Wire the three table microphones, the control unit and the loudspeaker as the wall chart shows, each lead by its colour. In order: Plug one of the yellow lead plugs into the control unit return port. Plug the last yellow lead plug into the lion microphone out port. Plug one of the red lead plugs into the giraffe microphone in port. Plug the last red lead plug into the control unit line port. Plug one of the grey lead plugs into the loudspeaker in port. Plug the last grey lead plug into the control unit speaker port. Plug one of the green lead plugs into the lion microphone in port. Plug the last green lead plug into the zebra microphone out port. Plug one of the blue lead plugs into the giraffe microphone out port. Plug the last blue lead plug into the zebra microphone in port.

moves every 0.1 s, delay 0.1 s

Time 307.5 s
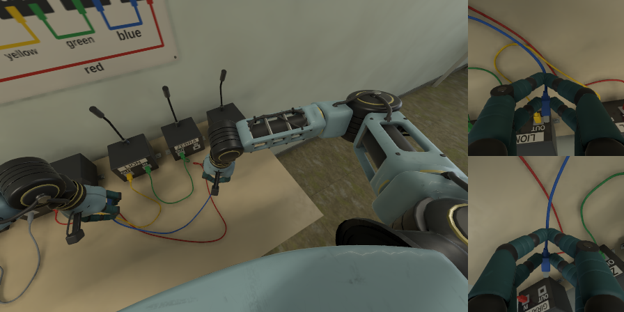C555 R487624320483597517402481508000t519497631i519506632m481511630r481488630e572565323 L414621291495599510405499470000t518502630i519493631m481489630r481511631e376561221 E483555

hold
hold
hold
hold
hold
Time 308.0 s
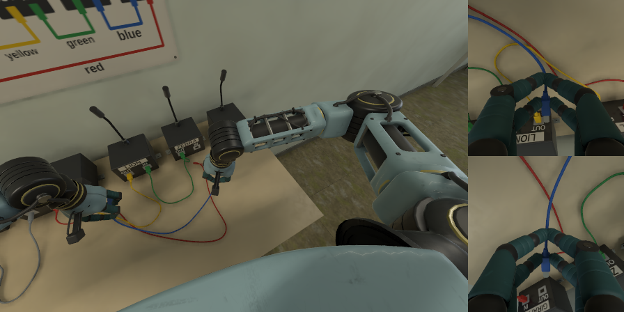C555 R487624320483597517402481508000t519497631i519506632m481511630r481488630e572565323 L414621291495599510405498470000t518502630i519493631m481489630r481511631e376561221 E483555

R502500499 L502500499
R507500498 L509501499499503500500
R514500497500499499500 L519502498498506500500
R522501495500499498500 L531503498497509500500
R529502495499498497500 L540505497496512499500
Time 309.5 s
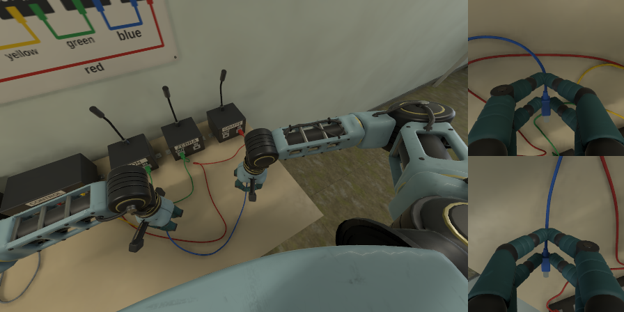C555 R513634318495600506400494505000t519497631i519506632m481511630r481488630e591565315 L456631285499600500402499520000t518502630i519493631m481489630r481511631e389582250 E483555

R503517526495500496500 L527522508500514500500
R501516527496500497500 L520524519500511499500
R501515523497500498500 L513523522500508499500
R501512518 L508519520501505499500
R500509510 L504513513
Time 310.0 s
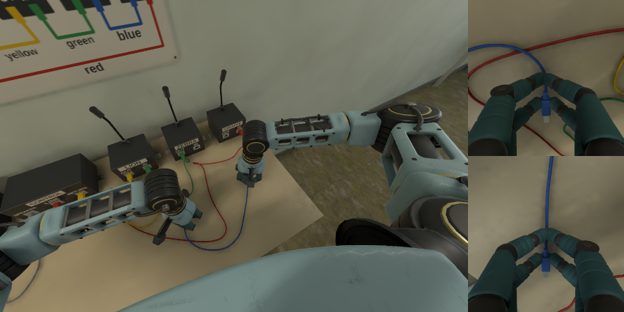C555 R514641327499600500400499506000t519497631i519506632m481511630r481488630e588567316 L464640290499600499406500535000t518502630i519493631m481489630r481511631e395586257 E483555

R500506504500500500500e497499502 L502507506
L500503502
Rt500528479i500458463m500461470r500540470 L500501499500500500500t500473480m500540470r500460469
Rt500519487i500468475m500470480r500531480 Lt500482487i500531477m500531480r500469479
Rt500499497i500492493m500491495r500510495 L500500499t500502497i500508493m500510494r500490494
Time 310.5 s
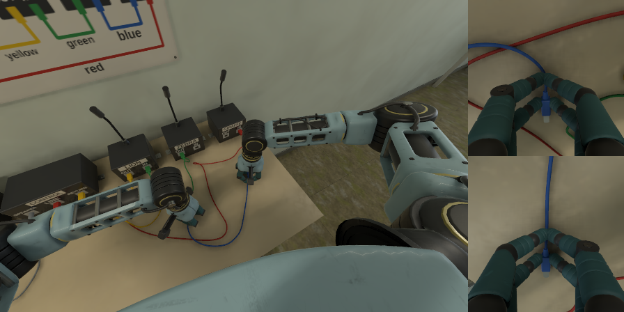C555 R514642329499600500400499506000t519497631i519506632m481511630r481488630e587567317 L465642293500600500407500536000t518502630i519493631m481489630r481511631e397587258 E483555

Rt500485500i500511498m500507500r500494500 Lt501516501i500489499m500493500r500507500
Rt500483501i500515500m500510501r500491501 Lt501517502i500485501m500491501r500509501
Ri500518501m500510501r500490501 Li500485502m500490501r500510501
Rt500494501i500510501m500507501r500493501 Lt500506501i500492501m500494501r500506501
Ri500503500m500502500r500498500 Lm500498500r500502500
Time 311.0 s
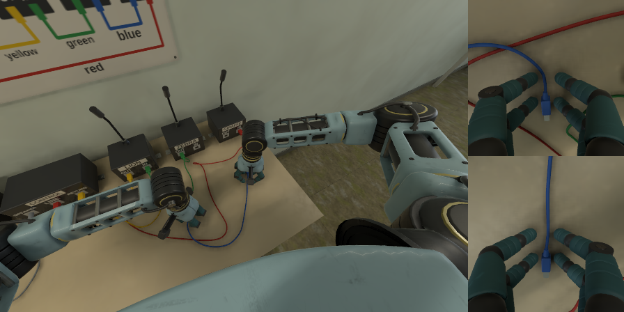C555 R514643329499600500400499506024t519480631i519520631m481520631r481480631e587567317 L465642293500600500407500536022t519519631i519481631m481480631r481520631e397587258 E483555

hold
Rm500499500 Lm500501500
Rr500501500
hold
R500498499 L500498499
R500493499 L500493499
R501488499 L499488500500500499500
R503485499501500505500 L497485501498500495500
R505485499501500510500 L495485501496500490500
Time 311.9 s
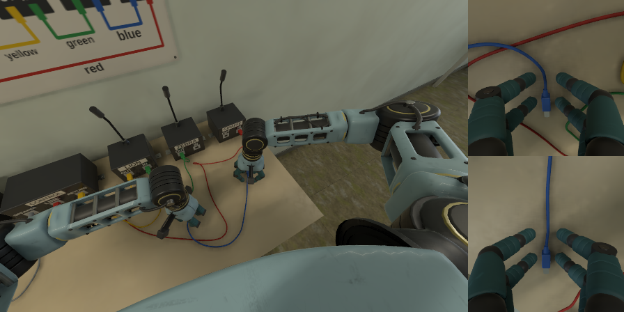C555 R514640329499600500400499506025t519480631i519521631m481520631r481480631e587566317 L465640293500600500407500536024t519520631i519480631m481480631r481520631e397586258 E483555

R508487499501500516500 L493487502494500485500
R510490498501500519500 L491490502493500482500
R510492498501500520500 L491492503493500482500
R509493499501500517500 L492494503494500484500
R506495500501500512500 L495496502496500489500
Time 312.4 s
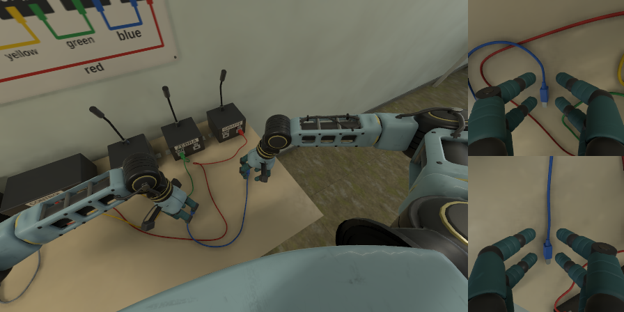C555 R517635329475597501403475505025t519480631i519521631m481520631r481480631e600563309 L462635294522597491409524535024t519520631i519480631m481480631r481520631e391584252 E483555

L497498501
R501499499
hold
hold
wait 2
R499500499 L499500498
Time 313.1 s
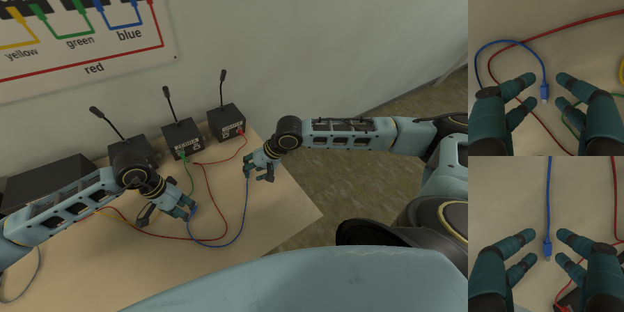C555 R518635329468595502405468505025t519480631i519521631m481520631r481480631e606562304 L461634294529595488411531534024t519520631i519480631m481480631r481520631e389583249 E483555

R498500498
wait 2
R500500499
hold
L500500499
R500502499t500505500i500496500m500495500r500505500
R501505500
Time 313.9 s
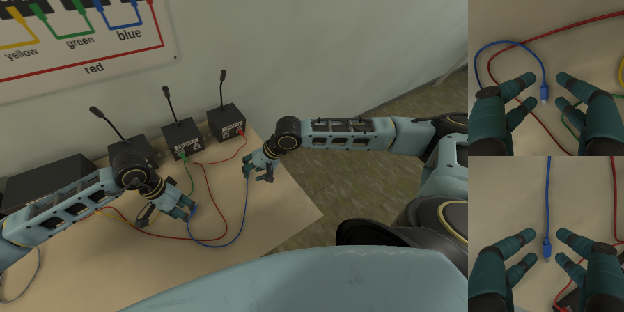C555 R518635329468595502405468505025t519480631i519521631m481520631r481480631e605563304 L461634294529595488411531534024t519520631i519480631m481480631r481520631e389583249 E483555

R502509500500501500500i500496500
R502510501t500503499i500496499m500496499r500504499
R502511500t500501500i500498500m500499500r500501500
R501510500
R500508499t500499500
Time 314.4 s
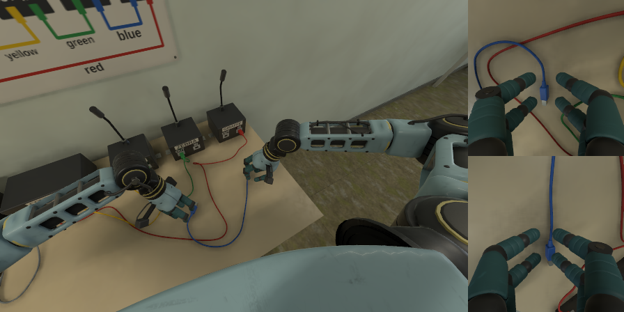C555 R518639329468595502405468506014t519485631i519515630m481515631r481485631e605564304 L461634294529595488411531534024t519520631i519480631m481480631r481520631e389583249 E483555

R500506499
hold
hold
R500501499
hold
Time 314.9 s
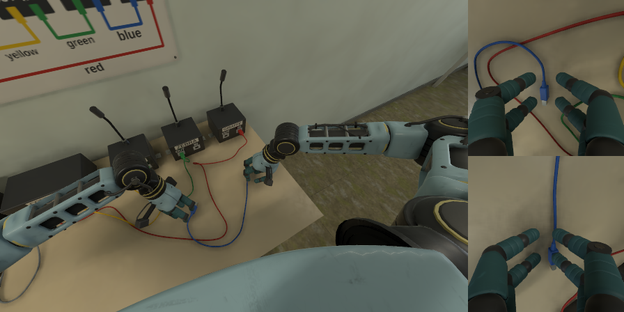C555 R518641329468595503406468506015t519484631i519515631m481515631r481485631e605565304 L461635294529595488411531534024t519520631i519480631m481480631r481520631e389583249 E483555

hold
R497501499
R494502500
R492502500
R491502500m500501501
R491503500499500498500
R491502500499500497500
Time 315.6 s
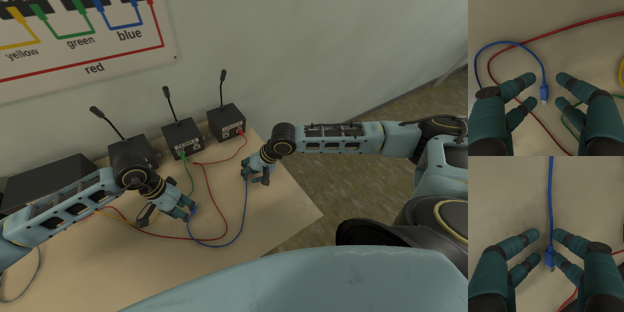C555 R515641330468595502405468506015t519484631i519515631m481515630r481485631e602566306 L461635294529595488411531534024t519520631i519480631m481480631r481520631e389583249 E483555

R491502500499500495500m500501501
R492502500499500492500m500500501
R493502500500500489500
R494501499500500487500
R494501499499500486500e472500519
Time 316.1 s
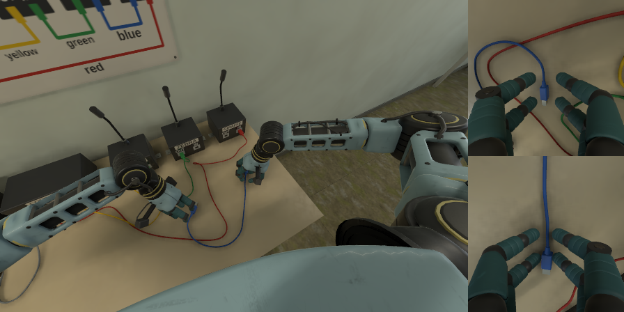C555 R513642330478598501403478506015t519485631i519515631m481516632r481485631e597567310 L461634294529595488411531534024t519520631i519480631m481480631r481520631e389583249 E483555

R494501499499500486500m500499499r500499500
R495502500499500487500
R497502500500500489500
R499501499500500492500
hold
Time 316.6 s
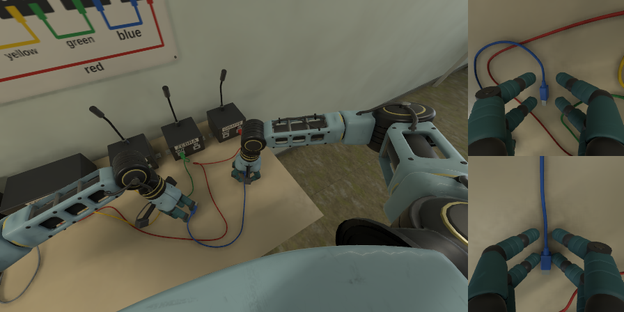C555 R511643330496600500400496507015t519485631i519515631m481515631r481485631e587567317 L461634294529595488411531534024t519520631i519480631m481480631r481520631e389583249 E483555

R500500499r500500501
hold
Rt499500501
hold
Rt500505500i500496500m500495500r500505500
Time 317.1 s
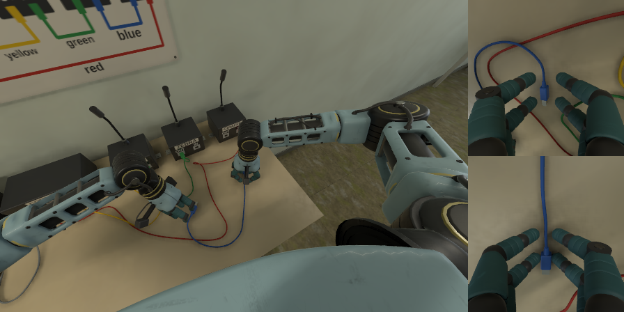C555 R511642330499600500400499507015t518484631i519515631m481515631r481485631e584567318 L461634294529595488411531534024t519520631i519480631m481480631r481520631e389583249 E483555

Rt500506500r500506500
Ri500496500
Rt500505500i500496501m500501500r500501500
Rt500506500i500496500r500501499
Ri500495500
